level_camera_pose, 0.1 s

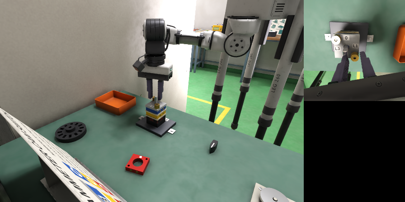R 9 278 561, 0 100 0, -92 0 40, 27. Base. Camera 390, -1 47 88, 100 1 0
R502569390500600500408500540027 B500500500

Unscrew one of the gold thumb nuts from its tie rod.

hold
